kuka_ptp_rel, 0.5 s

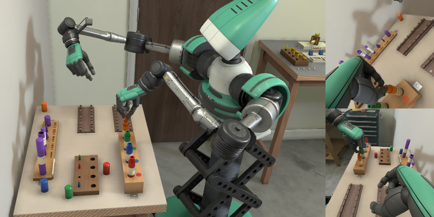R joints 97 49 -65 57 127 -102 -26, 530 -270 186, -48 31 -82, 53 85 0, 21, tips 15 22 124, 15 72 126, 7 43 74, -10 40 66, -22 39 60. L joints 97 32 -71 113 64 -84 46, 490 -9 140, 8 5 -100, -86 51 -4, 0, tips 15 -38 124, 16 -55 125, 7 -44 65, -10 -42 59, -21 -41 53. Torso joints 219. Base. Camera 956 1001 843, -45 -73 -51, -88 47 9

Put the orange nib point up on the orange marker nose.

R: PTP_REL {A1 0.04, A2 -0.15, A3 -0.04, A4 -0.17, A5 -0.05, A6 -0.02, A7 -0.02}
R: GRIP(20.6)
L: PTP_REL {A1 -2.29, A2 2.05, A3 0.02, A4 2.06, A5 -1.70, A6 2.69, A7 1.06}
L: SET_index({index_x -0.9, index_y -1.5, index_z 0.5})
L: SET_middle({middle_x 0.1, middle_y -0.1, middle_z 1.0})
